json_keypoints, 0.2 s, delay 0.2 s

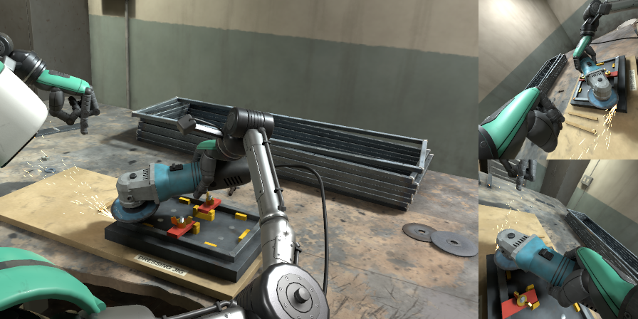R 643 29 120, -7 22 -97, 58 80 14, 25, tips 22 28 122, 19 74 124, 4 61 123, -12 64 120, -27 69 109. L 560 278 205, 19 -14 -97, -79 56 -24, 0, tips 21 -44 80, 18 -45 124, 6 -44 74, -10 -40 66, -23 -38 60. Base. Camera 6 -509 500, 77 53 -35, 59 -80 7
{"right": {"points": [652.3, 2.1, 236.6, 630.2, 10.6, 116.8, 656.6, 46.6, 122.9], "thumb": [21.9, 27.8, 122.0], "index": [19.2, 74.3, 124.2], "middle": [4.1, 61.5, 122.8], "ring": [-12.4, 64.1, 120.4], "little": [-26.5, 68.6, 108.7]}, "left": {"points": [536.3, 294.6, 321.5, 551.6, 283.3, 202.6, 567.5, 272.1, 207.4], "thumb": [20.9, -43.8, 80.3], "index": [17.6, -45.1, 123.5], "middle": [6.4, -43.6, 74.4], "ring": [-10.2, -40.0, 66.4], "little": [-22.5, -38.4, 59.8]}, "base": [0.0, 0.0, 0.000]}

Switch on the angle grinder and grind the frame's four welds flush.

{"right": {"points": [654.0, 1.6, 240.7, 636.7, 17.3, 122.1, 654.4, 41.2, 126.5], "thumb": [23.2, 63.6, 106.0], "index": [19.4, 49.6, 118.4], "middle": [4.6, 56.8, 120.7], "ring": [-12.4, 63.9, 120.4], "little": [-26.4, 67.6, 108.7]}, "left": {"points": [535.2, 294.6, 322.2, 550.6, 283.3, 203.3, 566.5, 272.1, 208.1], "thumb": [21.0, -44.3, 79.9], "index": [16.9, -46.8, 123.9], "middle": [6.4, -43.7, 74.3], "ring": [-10.3, -39.5, 66.8], "little": [-22.5, -38.5, 59.8]}}
